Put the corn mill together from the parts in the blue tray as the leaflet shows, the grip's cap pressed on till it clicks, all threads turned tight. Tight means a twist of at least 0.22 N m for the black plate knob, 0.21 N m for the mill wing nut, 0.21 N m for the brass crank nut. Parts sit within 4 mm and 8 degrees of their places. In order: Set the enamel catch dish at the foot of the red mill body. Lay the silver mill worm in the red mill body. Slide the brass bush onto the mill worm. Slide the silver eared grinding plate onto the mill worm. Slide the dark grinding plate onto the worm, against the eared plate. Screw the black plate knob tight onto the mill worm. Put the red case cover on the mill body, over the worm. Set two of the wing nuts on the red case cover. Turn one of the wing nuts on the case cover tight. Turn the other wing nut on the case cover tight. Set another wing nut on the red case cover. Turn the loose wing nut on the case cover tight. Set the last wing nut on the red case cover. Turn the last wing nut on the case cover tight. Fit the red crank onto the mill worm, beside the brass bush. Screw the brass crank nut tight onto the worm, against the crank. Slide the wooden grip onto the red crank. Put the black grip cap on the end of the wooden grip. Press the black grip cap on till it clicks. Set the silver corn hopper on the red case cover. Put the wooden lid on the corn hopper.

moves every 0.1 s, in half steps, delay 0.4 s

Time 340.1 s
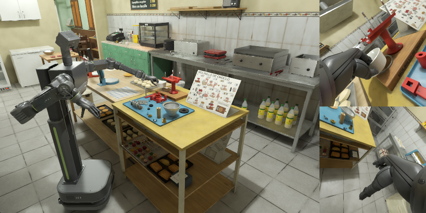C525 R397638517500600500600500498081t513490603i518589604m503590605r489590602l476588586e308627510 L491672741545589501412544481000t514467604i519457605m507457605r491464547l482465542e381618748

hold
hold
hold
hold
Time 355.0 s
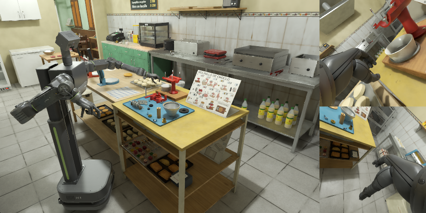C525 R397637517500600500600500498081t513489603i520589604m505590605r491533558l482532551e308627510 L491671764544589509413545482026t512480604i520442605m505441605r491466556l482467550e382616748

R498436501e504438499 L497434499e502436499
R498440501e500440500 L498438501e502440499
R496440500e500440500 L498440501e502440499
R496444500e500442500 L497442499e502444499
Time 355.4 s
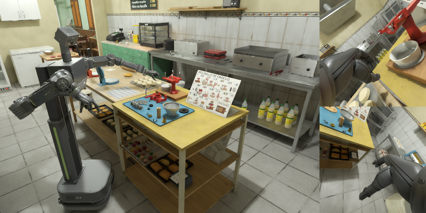C525 R397629517500600500600500498081t513489603i520589604m505590605r491533556l482532551e308619510 L491662764545589509413545482026t512480604i520442605m505441605r491466556l482467550e382607748

R497444499e502444499 L497442499e502444499
R497444499e502444499 L497444499e502446499
R498444501e502444499 L498446501e502446499
R498446501e500446500 L498448501e502448499
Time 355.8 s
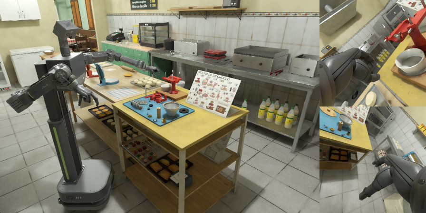C525 R397618517500600500600500498081t513489603i520589604m505590605r491533556l482533550e308609510 L491652764544589509413545482026t512480604i520442605m505441605r491466556l482467550e382597748

R498452501e498446501 L498452501e501452497
R498462501e494452502 L496462500e503460497
Re496468501 L497474499
R497488499
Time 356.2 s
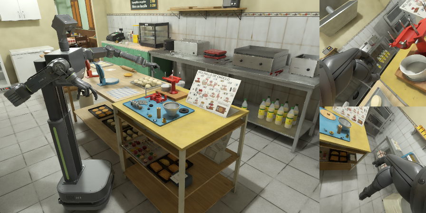C525 R397608517500600500600500498081t513489603i520589604m505590605r491533556l482533550e308597510 L491641764544589509413545482026t512480604i520442605m505441605r491466556l482467550e382585748

hold
hold
R498498501
L496498501
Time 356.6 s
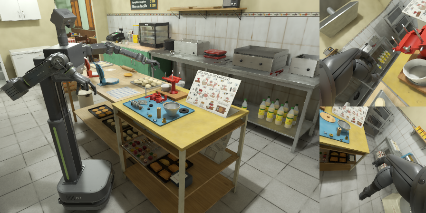C525 R397602517500600500600500498081t513489603i520589604m505590605r491533556l482533550e307592510 L491636764544589509413545482026t512480604i520442605m505441605r491466556l482467550e382580748

hold
hold
R497502499502502499500
R498510494504504500500
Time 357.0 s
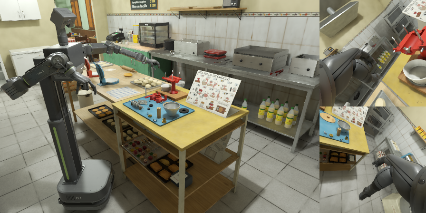C525 R397602517500600500600500498081t513489603i520589604m505590605r491533556l482533550e307591510 L491635764544589509413545482026t512480604i520442605m505441605r491466556l482467550e382580747

R498524490509508501500e498516505
R499538485513512501500e504532509
R502552484517514500500e503546514
R507568485520518501500e505556518
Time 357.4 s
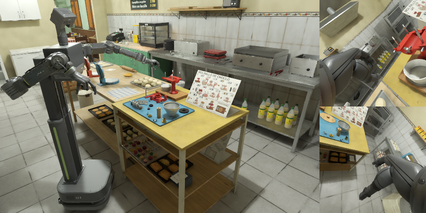C525 R397602517500600501600500497081t513489603i520589604m505590605r491533556l482533550e307591510 L491635764544589509413545482026t512480604i520442605m505441605r491466556l482467550e382580748

R512586491525518503500e508564521
R518602502529520504500e514574527
R528616517534518504500e523584532
R539628541536516505500e534592538
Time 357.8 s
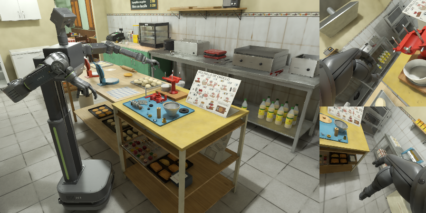C525 R398610514499599510599502489081t513489603i520589604m505590605r491533556l482533550e307598512 L491635764544589509413545482026t512480604i520442605m505441605r491466556l482467550e382580747

R553636565539512507500e548598546
R569640598539506507500e563602553
R584636630537500507500e581600561
R596626667535492508500e597596568
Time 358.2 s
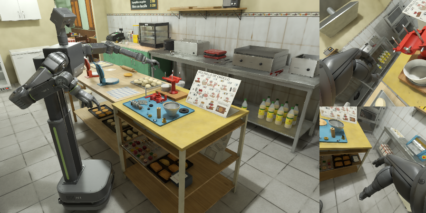C525 R401626516499597526598507480081t513489603i520589604m505590605r491533556l482533550e309607516 L491635764544589509413545482026t512480604i520442605m505441605r491466556l482467550e382580747

R605608702531482508500e614586574
R608586731526474505500e627574580
R606560755518466502500e637558584
R597536769509460496500e642540587
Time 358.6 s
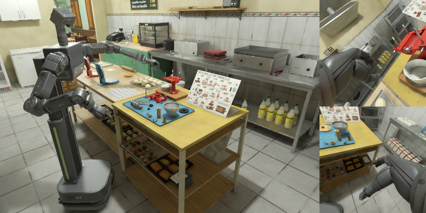C525 R415652536494587549597518481081t513489603i520589604m505590605r491533556l482533550e323628526 L491635764544589509413545482026t512480604i520442605m505441605r491466556l482467550e382580748

R582512775502456493500e648520589
R563492771493452488500e646502590
R546480759487452482500e643484589
R527472738481452477500e635468585
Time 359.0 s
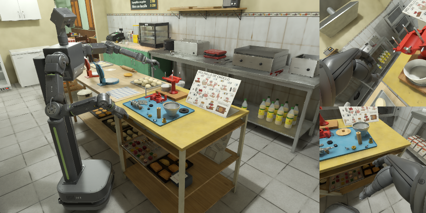C525 R433664577481580557598522501081t513489603i520589604m505590605r491533556l482533550e345638540 L491635764544589509413545482026t512480604i520442605m505441605r491466556l482467550e382580748

R513470713475452473500e626456582
R502472685469454469500e613448577
R495476656468458467500e600442571
R493480627467464465500e586438563
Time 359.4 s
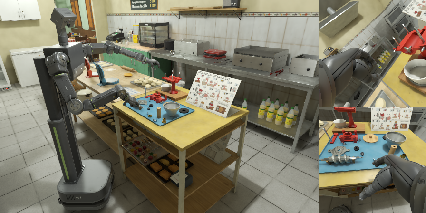C525 R442664616473584547596517524081t513489603i520589604m505590605r491533556l482533550e363638551 L491636764544589509413545482026t512480604i520442605m505441605r491466556l482467550e382580748

R493486599468468467500e573438558
R495488577471472468500e560442550
R498492556474478471500e548450542
R501494540480482476500e536458533
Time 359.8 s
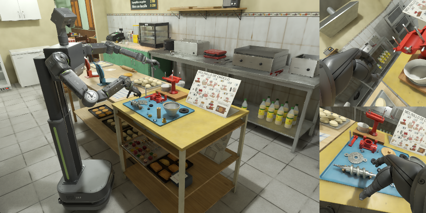C525 R443660648480595522588507548081t513489603i520589604m505590605r491533556l482533550e386628567 L491636764544589509413545482026t512480604i520442605m505441605r491466556l482467550e381580748

R502494527485486482500e527468526
R499496515491492488500e518478519
R498496507495496493500
hold
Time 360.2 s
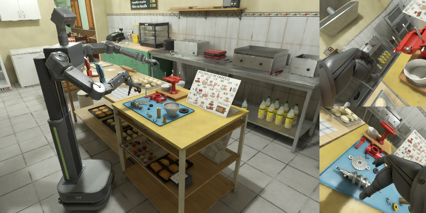C525 R443659658493600506581502558081t513489603i520589604m505590605r491533556l482533550e394621573 L491636764544589509413545482026t512480604i520442605m505441605r491466556l482467550e381580748

hold
hold
hold
hold
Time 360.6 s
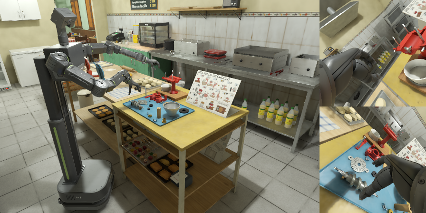C525 R443659661500600500579500562081t513489603i520589604m505590605r491533556l482533550e397617576 L491635764544589509413545482026t512480604i520442605m505441605r491466556l482467550e381580748

R496498495
hold
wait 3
R497506497t500504501i500493501m500496500
R497516497t500510501i500487501m500490500
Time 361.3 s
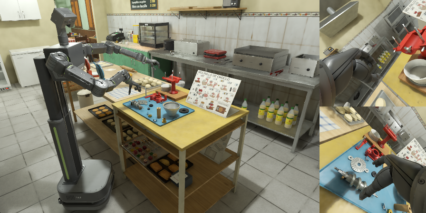C525 R443658661500600500578500562081t513489603i520589604m505590605r491533556l482533550e397617575 L491635764544589509413545482026t512480604i520442605m505441605r491466556l482467550e381580748

R497534497t500511501i500488501m500488500
R497548497t500506500i500496500m500489500
R497546499t500505500i500497500m500495500
R497536499t500505500
R497520499t501521499i499490500m500492499r500500498l500500499
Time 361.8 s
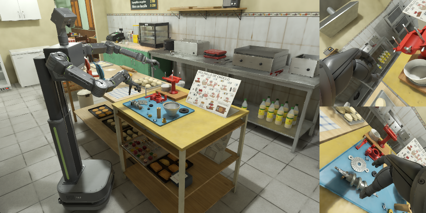C525 R443660661500600500578500562072t513496605i520579606m505583605r491533556l482533550e396618576 L491635764544589509413545482026t512480604i520442605m505441605r491466556l482467550e381580748

R497510497t500505500i500499500m500498500r500500499l500499500
Rt500497500i500502500m500501500
Rr500500501l500500501
Rm500502500
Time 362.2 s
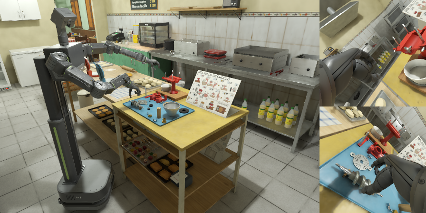C525 R443667661500600500578500562060t513502605i520575606m505576605r491533556l482533550e395620576 L491635764544589509413545482026t512480604i520442605m505441605r491466556l482467550e381580748

hold
R497502499
R500510500500498500500
R500524500
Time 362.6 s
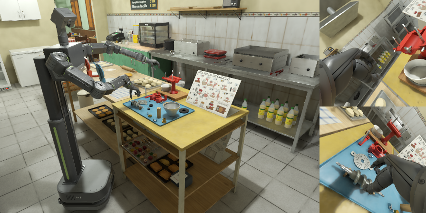C525 R443668661500600500578500562055t513506605i520574606m505574605r491533555l482532550e395621576 L491635764544589509413545482026t512480604i520442605m505441605r491466556l482467550e381580748

R501540502
R501552502
R500556500
R499548498499500498500
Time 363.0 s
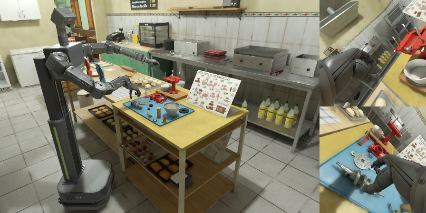C525 R443670661500600500578500563057t513505605i520575606m505575605r491533556l482533550e394621577 L491635764544589509413545482026t512480604i520442605m505441605r491466556l482467550e381580748

R497536497
R497528497
R497522497
R499514498
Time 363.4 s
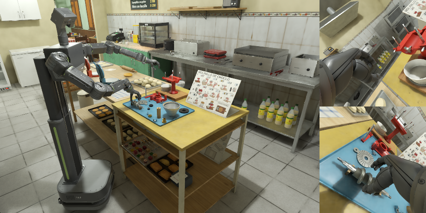C525 R444679662500600500578500563058t513504605i520575606m505575605r491533556l482533550e392624580 L491636764544589509413545482026t512480604i520442605m505441605r491466556l482467550e381580748

hold
R497502499
hold
Rt500505500i500496500m500495500
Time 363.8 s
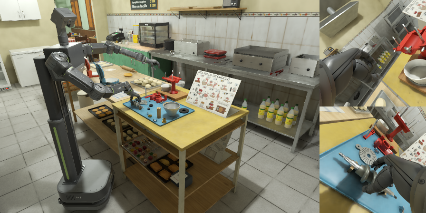C525 R444683661500600500578500563058t513504605i520575606m505575605r491533556l482533550e391625581 L491635764544589509413545482026t512480604i520442605m505441605r491466556l482467550e381580748

hold
Rm500495500
Rt500504500i500496500m500495500
Rt500504500i500496500m500495500
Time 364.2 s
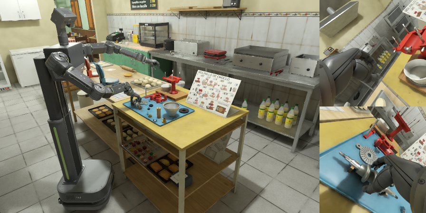C525 R444684662500600500578500563057t513505605i520575606m505575605r491533556l482533550e391625581 L491635764544589509413545482026t512480604i520442605m505441605r491466556l482467550e381580748

Rt500504500i500496500m500495500
Rt500504500i500495500m500495500
Rt500504500i500495500m500495500
Rt500504500i500495500m500501500
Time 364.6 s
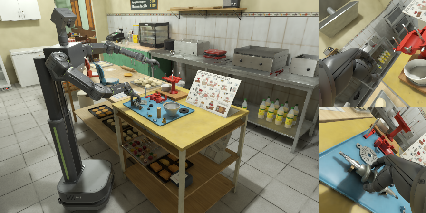C525 R444684662500600500578500563044t513511605i520569606m505567605r491533556l482533550e391625581 L491635764544589509413545482026t512480604i520442605m505441605r491466556l482467550e381580748

Rt500504500i500494500m500501500
Rt499504500i500500499
Rt500505500
Rt500505500i500501500
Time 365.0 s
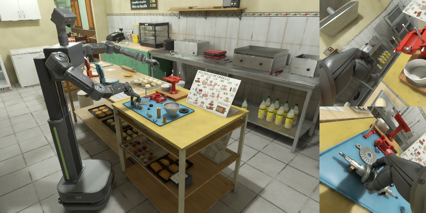C525 R444684662500600500578500563036t513515605i520563606m505564606r491533556l482533550e391625581 L491636764544589509413545482026t512480604i520442605m505441605r491466556l482467550e381580748

Rt500505499i500497500m500497499
Rt501516496i499490499m500491498r500500498l501500498
Rt503526490i498484496m500485495
Rt503529488i498483495m500485495r500500497
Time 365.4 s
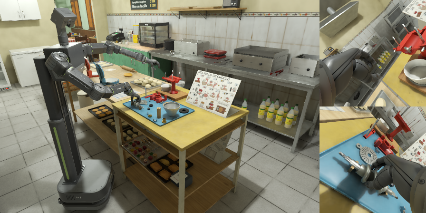C525 R444684661500600500578500563033t513519605i520564605m505565606r491533556l482533550e391625581 L491635764544589509413545482026t512480604i520442605m505441605r491466556l482467550e381580748

Rt503530488i498483495m500485495l501500498
Ri498484496r500500498
Rm500485495r500500498l500500498
R499492498r500500498l500500498
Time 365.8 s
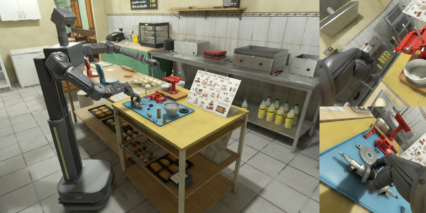C525 R444684661500600500578500563028t513521604i520561605m505563605r492533554l482533548e391625581 L491636764544589509413545482026t512480604i520442605m505441605r491466556l482467550e381580748

R499486498
R499474498i497488496m500484494r500500498l500501498
R497462499
R497448499e518478491
R497432497t504529488r500501498l500501499
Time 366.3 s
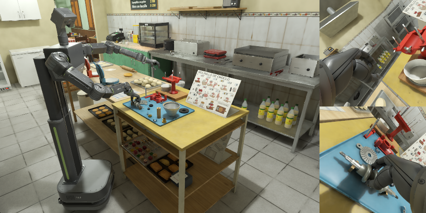C525 R444684662500600500578500563026t512522604i521558605m504563605r492533551l482533546e391625581 L491635764544589509413545482026t512480604i520442605m505441605r491466556l482467550e381580748

R497432497
R497444499
R497462499
hold
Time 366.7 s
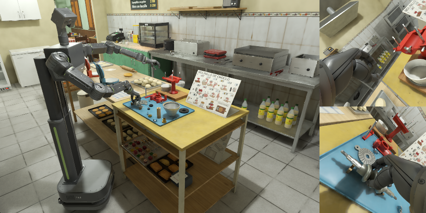C525 R444679661500600500578500563026t512522604i520558605m504563605r492533549l482534544e392624579 L491636764544589509413545482026t512480604i520442605m505441605r491466556l482467550e381580748

hold
Rm501483494r500501499l500501499
hold
hold
